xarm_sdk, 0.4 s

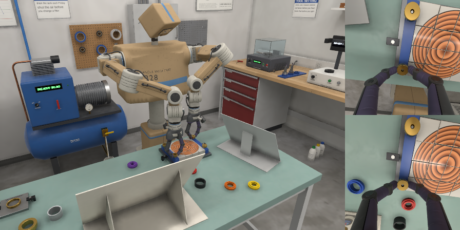R 419 -84 56, 0 0 -100, -14 99 0, 20, tips 0 -18 146, 0 18 146. L 303 92 56, -1 0 -100, 22 -98 0, 20, tips 0 19 146, 0 -18 146. Base. Camera 1322 -545 728, -81 41 -41, 45 89 -1
right.set_servo_cartesian([419.0, -84.1, 55.6, -179.9, 0.2, -172.1])
right.set_gripper_position(134)
right.move_thumb(0.0, -18.1, 145.9)
right.move_index(0.0, 18.3, 146.2)
left.set_servo_cartesian([303.0, 91.6, 56.0, -179.9, 0.3, 12.6])
left.set_gripper_position(134)
left.move_thumb(0.0, 18.7, 145.9)
left.move_index(0.0, -17.8, 146.2)
base.move(0.0, 0.0, 0.0)

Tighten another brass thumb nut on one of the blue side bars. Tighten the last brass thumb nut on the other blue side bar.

right.set_servo_cartesian([419.3, -84.2, 56.8, -180.1, 0.1, -227.2])
right.set_gripper_position(36)
right.move_thumb(0.0, -7.1, 141.4)
right.move_index(0.0, 2.3, 140.0)
left.set_servo_cartesian([303.0, 91.4, 56.9, -180.1, 0.1, -42.2])
left.set_gripper_position(34)
left.move_thumb(0.0, 9.2, 141.9)
left.move_index(0.0, -2.2, 140.2)
